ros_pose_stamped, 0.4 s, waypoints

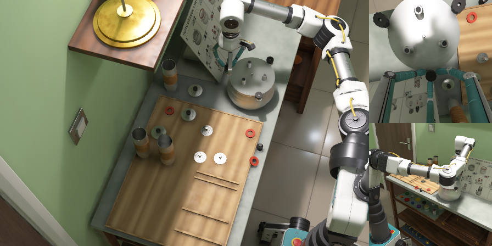R 513 -468 136, 1 1 -100, 67 74 2, 27, tips 0 -18 199, 18 11 199, -18 9 199. Base. Camera 287 607 1747, 17 -44 -88, -96 -29 -4
pose: {position: {x: 0.5134, y: -0.4681, z: 0.1361}, orientation: {x: 0.359, y: 0.933, z: 0.008, w: 0.002}}
gripper: {position: 0.0267}
thumb: {thumb_x: 0.0000, thumb_y: -0.0185, thumb_z: 0.1990}
index: {index_x: 0.0177, index_y: 0.0108, index_z: 0.1993}
middle: {middle_x: -0.0177, middle_y: 0.0095, middle_z: 0.1988}
base: {forward: 0.0000, left: 0.0000, turn_left: 0.000}

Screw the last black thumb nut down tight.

pose: {position: {x: 0.5147, y: -0.4683, z: 0.1369}, orientation: {x: -0.143, y: 0.990, z: 0.007, w: 0.003}}
gripper: {position: 0.0334}
thumb: {thumb_x: 0.0000, thumb_y: -0.0233, thumb_z: 0.1990}
index: {index_x: 0.0212, index_y: 0.0125, index_z: 0.1993}
middle: {middle_x: -0.0201, middle_y: 0.0121, middle_z: 0.1988}
base: {forward: 0.0001, left: 0.0001, turn_left: 0.000}
